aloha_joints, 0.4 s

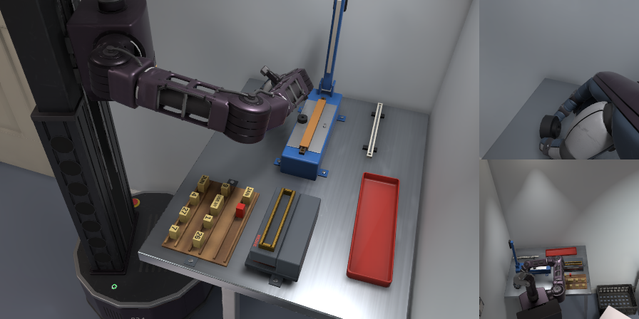R joints 83 25 -101 90 136 -48 -18, 399 80 24, -63 20 -75, 31 95 0, 11, tips 13 23 104, 13 56 105, 6 38 53, -9 36 47, -18 35 43. Torso joints 562. Base. Camera 350 -996 778, 0 73 -68, 100 1 0
[1.455, 0.444, -1.758, 1.572, 2.372, -0.842, -0.316, 0.14, 0.013, 0.023, 0.104, 0.013, 0.056, 0.105, 0.006, 0.038, 0.053, -0.009, 0.036, 0.047, -0.018, 0.035, 0.043, 0.562, 0.000, 0.000, 0.000]

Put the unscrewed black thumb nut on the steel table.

[1.443, 0.442, -1.759, 1.567, 2.364, -0.838, -0.324, 0.00, 0.013, 0.031, 0.102, 0.014, 0.049, 0.104, 0.006, 0.038, 0.053, -0.009, 0.036, 0.047, -0.018, 0.035, 0.043, 0.562, 0.000, 0.000, 0.000]
